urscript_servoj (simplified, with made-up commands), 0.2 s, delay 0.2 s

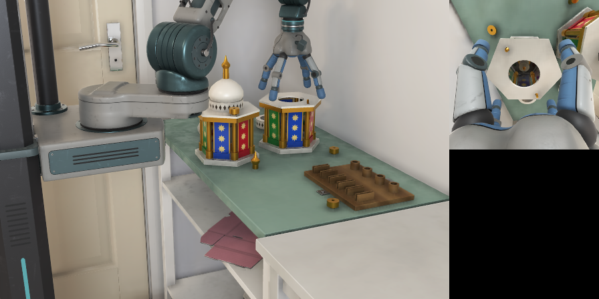R joints 31 -62 35 83 0 62 -91, 587 150 924, 0 0 -100, -53 85 0, 160, tips 0 -93 158, 93 0 158, 0 93 158, -93 0 157. Torso joints 583. Base. Camera -173 -1286 1304, 34 88 -33, 93 -37 -1
servoj([0.5329, -1.0813, 0.6162, 1.4423, 0.0021, 1.0881, -1.5859])
rq_move(0)
set_thumb([0.000, -0.093, 0.158])
set_index([0.093, 0.000, 0.158])
set_middle([0.000, 0.093, 0.158])
set_ring([-0.093, 0.000, 0.157])
set_torso([0.583])
set_base([0.000, 0.000, 0.0000])

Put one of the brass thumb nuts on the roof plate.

servoj([0.5311, -1.0793, 0.6130, 1.4401, 0.0020, 1.0941, -1.5859])
set_thumb([0.000, -0.092, 0.158])
set_base([0.000, 0.000, -0.0003])
